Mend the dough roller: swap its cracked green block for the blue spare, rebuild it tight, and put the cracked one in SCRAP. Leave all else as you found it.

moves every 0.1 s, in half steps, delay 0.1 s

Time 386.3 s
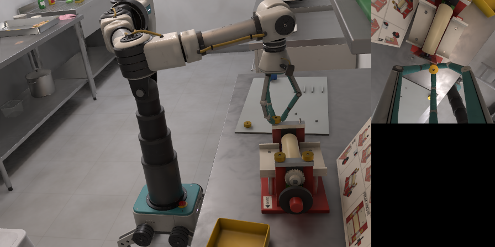C527 R544639507500600500401500515021t500484698i515509699m485510699e457575495

R498496506500356500500
R498496506500356500500
R498494506501356498500
R498494506501356498500e498498499
R498496506500356500500
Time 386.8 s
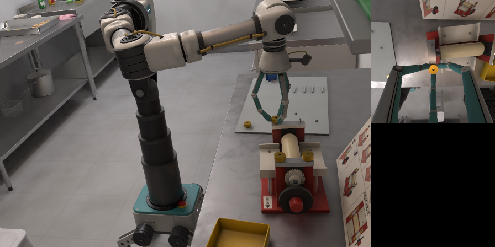C527 R544639507500600500438500422021t500484698i515509699m485510699e457576495

R497496505500354500500
R497496505500354500500
R497494505502354501500
R498494503500356500500i482484491
R498496503500356500500e498496499
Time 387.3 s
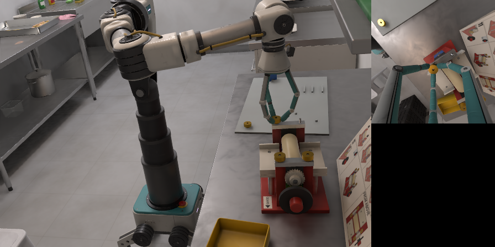C527 R544639507500600500537500407021t500484698i515509699m485509699e456576495

R498496503500362500500t500511497i486488494m515491494
R498494503500400500500t500504499i495496499m505497499
R498496503500450500500t500500499i500501500m500501500
R498496503500522500500t500499500i501501500m499501500
R498496503500582500500t500499500i502501500m499502500
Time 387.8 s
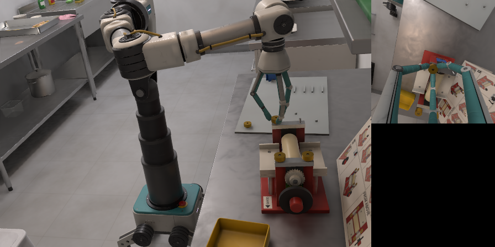C527 R544639507500600500593500464024t500483699i515510699m483509699e456575495

R498496503500620500500t500498500i502501500m499501500
R499498504500636500500t500497500i503501500m498501500
R499498504500640500500
R499498504500640500500t500498500i502501500e500496500
R499498504500640500500t500498500i502501500m499500500
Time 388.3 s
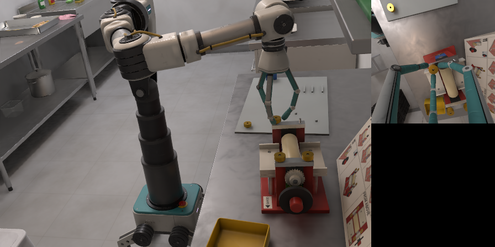C527 R544638508500600500543500410031t500479699i519511699m481512699e456576495

R501496503500640500500m499500500
R499496502500642500500t500498501i501500500
R499498502498642499500
R499498502498642499500
R499498502498640499500
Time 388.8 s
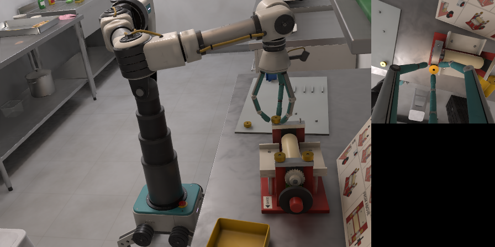C527 R544638508500600500445500416035t500476700i521512699m480512699e456576495

R499496502500640500500e503496499
R500496500500640500500
R499496502500642500500
R499496502500642500500
R497496501500642500500
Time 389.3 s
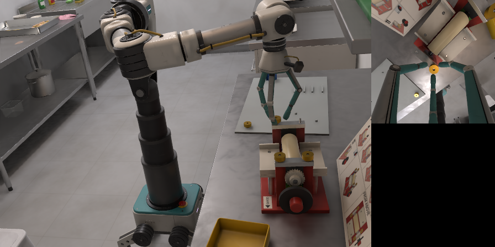C527 R544638507500600500400500502035t500476700i521512699m480512699e456575495

R497498501500640500500
R497498501500640500500
R496498502500640500500e498496499
R496496502499642502500
R496496502499634502500t500503500i498499500m502499500
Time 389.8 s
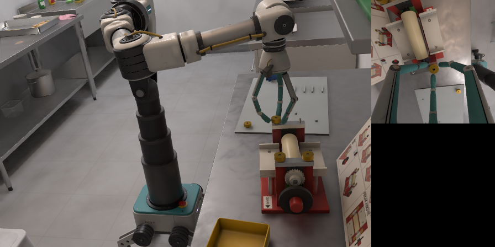C527 R544639507500600500450500586035t500476700i521512699m480512699e456576495

R498496503500598500500t500506500i496497500m504497500
R499498502498556499500
Rt500506500i496498500m504497500
Rt500506500i499500500m504498500
R498496503500502500500t500501500m501500500
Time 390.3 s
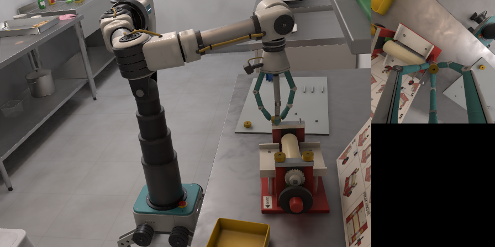C527 R544638507500600500512500599025t500482700i518510700m484509700e456575495

Rt500506497i491495497m508495497
Rt500512495i483490494m515491494
Ri484491494
R499496504500474500500
R499496504500432500500
R501496506500392500500i486492495
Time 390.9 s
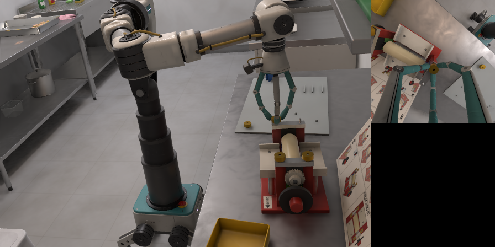C527 R544639507500600500510500600022t500484699i516509699m485508699e456575495

R501496506500368500500
R501496506500360500500
R499496504500358500500t500512496i484491494m517491493e498496499
R499496504500358500500t500514495i482489493m519490492
R499496504500358500500t500515495i481489492m520490492
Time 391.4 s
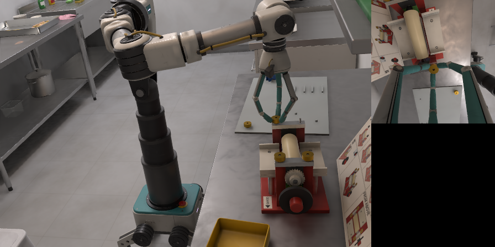C527 R544639507500600500429500571022t500484699i516509699m485508699e457576495

R498496506500358500500t500510497i486492495m515493495
R498496506500358500500m515492495
R497496505500358500500
R497496505500358500500
R497496505500358500500e494498498
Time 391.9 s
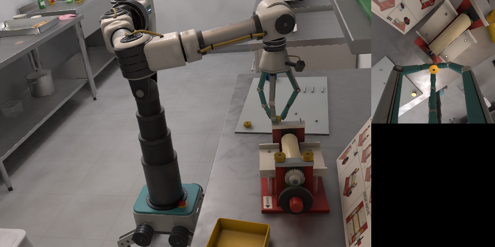C527 R544638507500600500403500476022t500484699i516509699m485509699e457576495

R497496505500358500500
R498496503500358500500
R496496502500358500500
R496496502500358500500
R496496502502358501500
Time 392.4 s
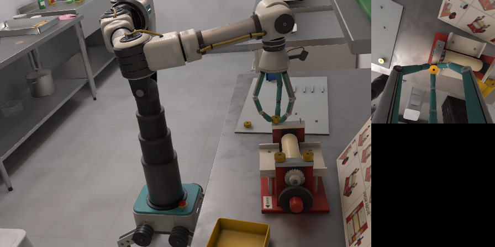C527 R544638508500600500480500402022t500484699i515509699m484508699e456576495

R496496502502358501500e498496499
R497496501500358500500
R497496501500358500500
R497496501500358500500m517493494
R499494502500382500500
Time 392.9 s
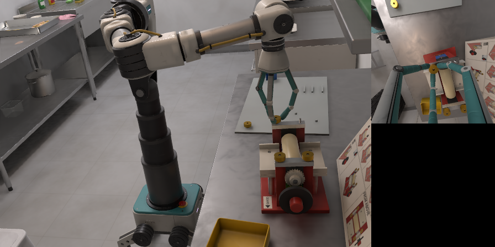C527 R543638507500600500566500425022t500484699i516509699m485509699e456575495

R498492503500426500500t500512496i483492494m518491493
R498490503t500513496i481491493m520489492
Rt500514495i480490492m521488491
hold
Rt500509497i485493495m516491494
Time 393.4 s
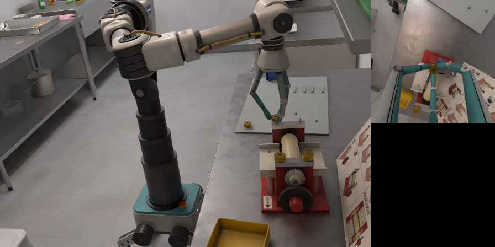C527 R543638507500600500595500469021t500485699i516509699m485509699e456575495

hold
hold
R499478504500504500500
R499462509500512500500
R500456529500534500500
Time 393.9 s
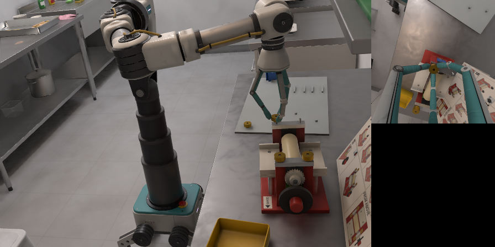C527 R543637507500600500595500468021t500484699i516509699m485509699e456575495

R499466552500558500500
R499492584500580500500
R499518605500594500500t500510497i484493494m517491493e524502507
R498542621500598500500e528508509
R501554625500596500500t500512497i482492493m519489492
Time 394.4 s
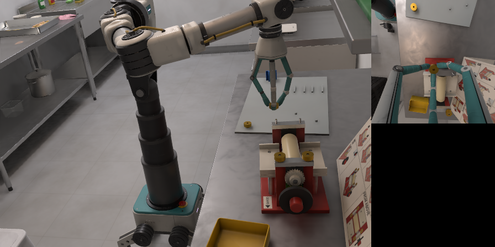C527 R544634521500600500569500427021t500484699i516509699m485509699e460574496

R499562624500592500500t500513496i480490492m521488491
R500570623500590500500t500514496i479490492m522488491
R499576620500588500500
R499578617501586498500
R498582614501586498500
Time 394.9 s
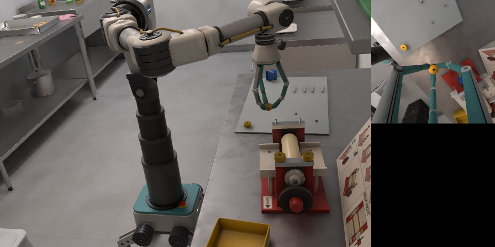C527 R544646544500600499516499401021t500485699i515509699m485509699e469578499

R500584608501586498500e552532527
R498590600501586498500
R499590588500582500500
R497580565501568498500
R498568542501550498500
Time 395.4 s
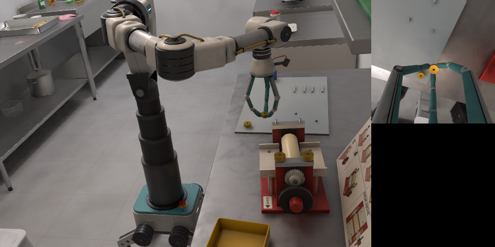C527 R544667567500600500451499413021t500485699i515509699m485509699e482587507

R498548521501530498500t500511496i482492493m519489492
R499532509t500509498i485494495m516491494
R498516503
R499506502t500507498i489495496m512493495
Rt500503499i496498499m504498499
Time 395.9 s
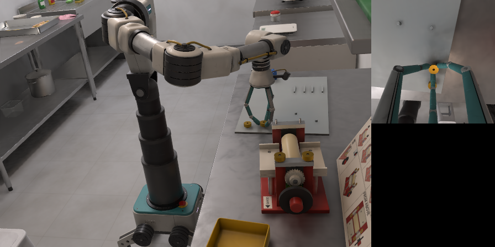C527 R544676571500600500437500423022t500484699i515509699m485508699e483590508

Rt500500499i501500500m500501500
Rt500499500i501501500m499501500
Rt500498500i501501500m499501500
Rt500498500i502501500m498501500
Rt500496500i503502500m497502500
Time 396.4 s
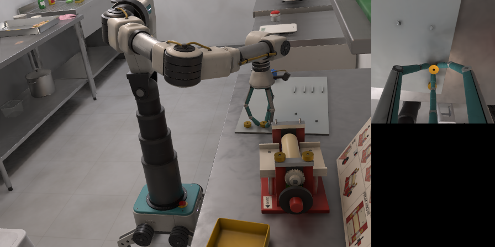C527 R544676571500600500437500423026t500482699i517510699m483510700e483591508

Rt500496500
Rt500497500
R499488502t500498500
R499470502500504500500
R492446494500524500500
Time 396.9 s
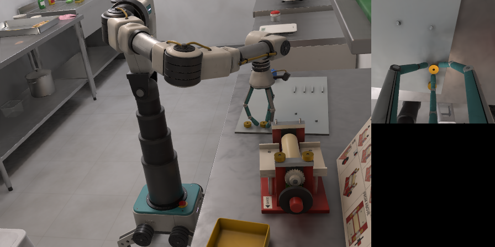C527 R544676571500600500437500423034t500477699i520512699m480512700e483590508

R481424482500556500500
R466412461500586500500
R452412442500606500500e431462459
R446418423499614502500e416460453
R443428412499616502500
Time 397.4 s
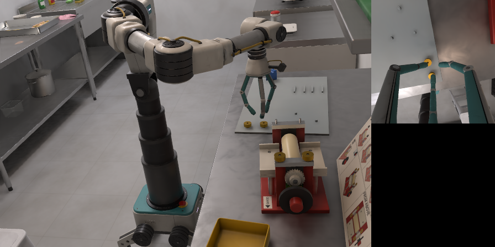C527 R539660563501600500407501462034t500477699i520512699m480512700e473583501

R446434404499616502500
R452438399500616500500
R458442393500618500500
R466448389499618502500
R474452384499618502500
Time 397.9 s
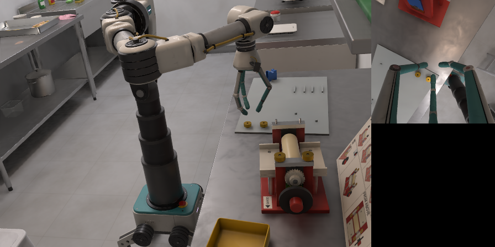C527 R530648544501600500407501537034t500477699i520512699m480512700e456579495

R483454381499616502500
R493456377499616502500e446484491
R504458375500616500500
R515462373498616499500
R522468373497616501500
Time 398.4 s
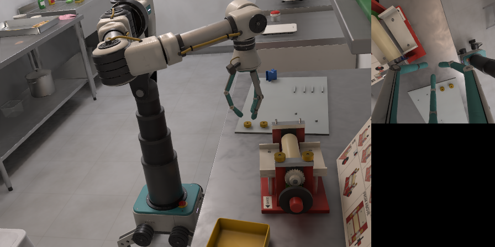C527 R527639519500600501467499594034t500477699i520512699m480512700e443577492

R529470373497614501500
R538472374497612501500
R546474377498610499500
R552478379498610499500
R557484382498610499500
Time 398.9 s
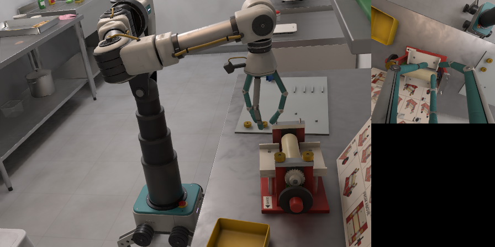C527 R535633489500600501554499584034t500477699i520512699m480512700e448575493

R563488383497610501500
R566494390497610501500
R565500399497610501500
R554508418496602499500
R539514442496590499500
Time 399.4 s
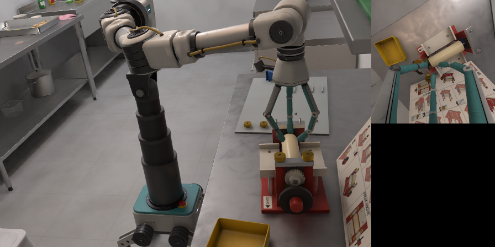C527 R548632464499600502598500519034t500477699i520512699m480512700e469573500

R522514467496566499500
R509508487497538498500
hold
R498498503498504499500
hold
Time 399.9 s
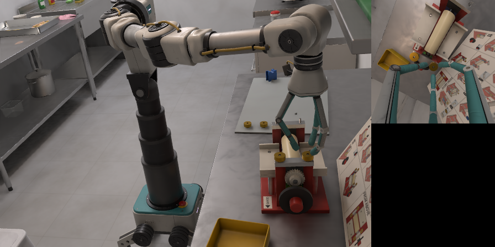C527 R553634458500600500598500482034t500477699i520512699m480512700e474572502

hold
R499510504
R499520502
R499528502
R498526503t500502500i498498500m502498500
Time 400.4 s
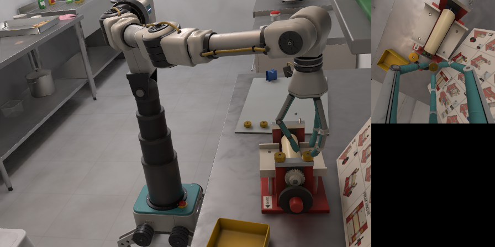C527 R553636458500600500598500482034t500477699i520512699m480512700e475573502

R498516503t500504500i496497500m504497500
R497506505t500504500m504497500
Rt500504500i496498500m505498500
Rt500504500i496498500m505498500
Rt500499500i496498500m501500500
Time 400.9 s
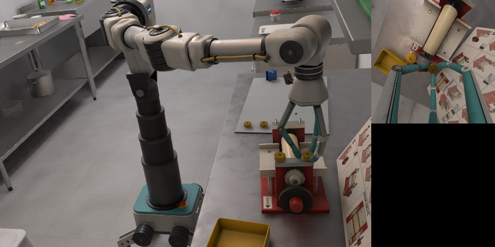C527 R553639458500600500598500482024t500482700i516509700m484509700e475575502

Rt500505498i493496497m508496497
Rt500512496i485492494m516491494
Ri486492494m516491494
hold
Rt500510497
hold
R495496504
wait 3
R497496505500452500500
R497496505500406500500
R498496503500370500500
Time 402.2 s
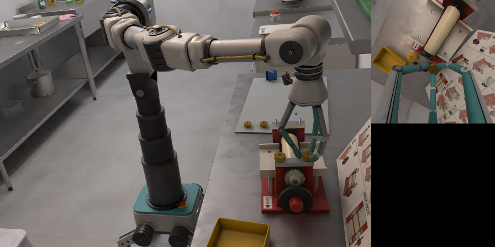C527 R553640458500600500600500504022t500483699i514509699m484508700e474575502

R498496503500360500500
R498496503500356500500
R498496503500356500500i486490495m517492494
R498496503500356500500
R498496503500356500500t500511496i486489494m518492493
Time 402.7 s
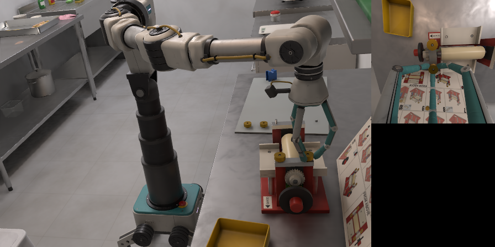C527 R553639457500600500549500587022t500483699i514509699m484508699e475575502

R499496504500356500500i485489494
R499496504500356500500t500512497m519492493
R499496504500354500500t500512497i484489493m519491493
R499496504500354500500
R498496506500354500500
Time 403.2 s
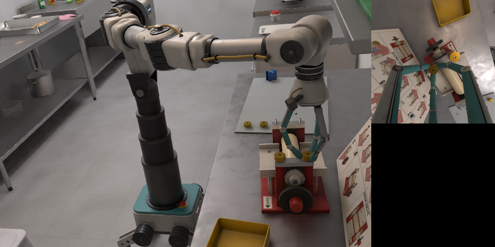C527 R553639457500600500458500591021t500483699i515509699m485508699e475575502

R498496506501356498500
R498496506501356498500
R498496506500356500500
R498496506500356500500
R498496506500356500500
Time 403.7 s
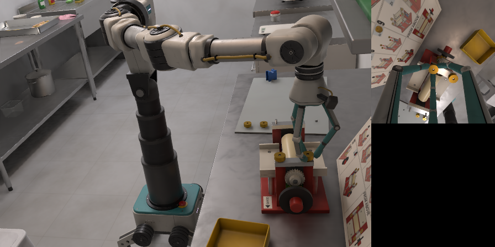C527 R553639458500600500400500509021t500483699i515509699m485508699e475575502

R497496508500356500500
R497496508500354500500
R496496507500354500500
R497494505500354500500
R497494505503356499500
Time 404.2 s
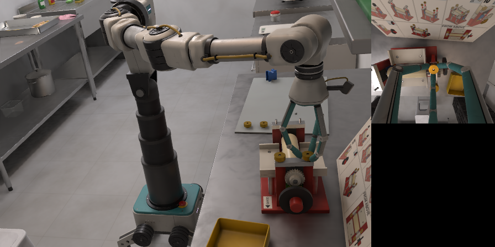C527 R553639458500600499451499413021t500484699i515509699m485509699e474575502

R497496505502356501500
R497496505500356500500i482489493
R496496507500362500500t500509497i487491495m515493495
R495494504500400500500t500503499i496497498m505498498
R497496505500450500500t500499500i501500500m500501500
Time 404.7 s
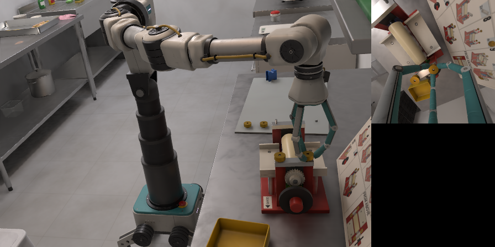C527 R553639458500600500545500411022t500483699i515509699m484509700e474575502

R497496505500524500500t500499500i501500500m499501500e511496505
R497496505500584500500t500498500i502500500m499501500
R498496503500624500500t500497500i502501500m499501500
R499496504500638500500t500496500i503502500m497501500
R499496504498642499500t500498500i503502500
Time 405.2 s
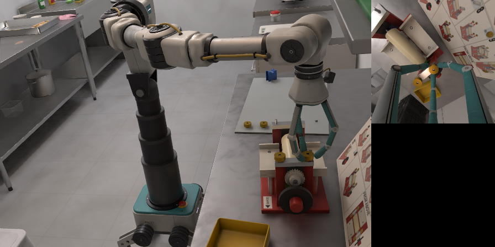C527 R553639458500600500506500400029t500480699i518510699m482511700e474574502

R499496504498644499500t500499500i502501500
R498496503498644499500t500499500
R498498503500644500500
R498498503500644500500t500498501
R498498503500644500500
